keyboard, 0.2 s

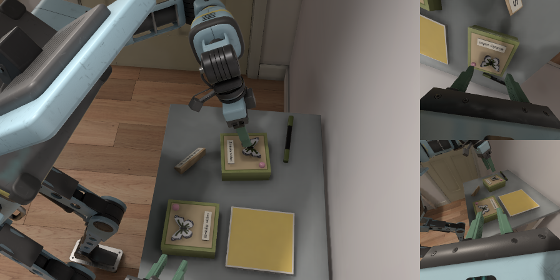R -66 861 335, 32 42 85, 95 -7 -32, 30. L 89 917 695, 30 95 -11, -2 12 99, 70. Base. Camera 1027, 0 81 59, 100 0 0

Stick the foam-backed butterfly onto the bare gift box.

L> a7 r14 w2 k3 l7
